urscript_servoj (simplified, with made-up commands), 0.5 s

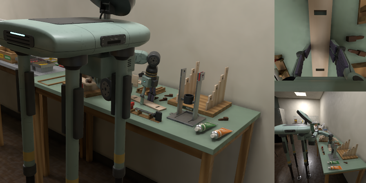R joints -75 102 81 133 80 94 -139, 574 76 22, 2 13 -99, 99 -16 0, 57. Torso joints 619. Base. Camera -752 -865 594, 76 58 -31, 62 -78 6
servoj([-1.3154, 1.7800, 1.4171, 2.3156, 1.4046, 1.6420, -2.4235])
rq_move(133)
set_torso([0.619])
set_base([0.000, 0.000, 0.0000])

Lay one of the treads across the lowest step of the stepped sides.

servoj([-1.3215, 1.8215, 1.3317, 2.2858, 1.3193, 1.6813, -2.4039])
rq_move(154)
set_base([0.000, 0.000, -0.0001])
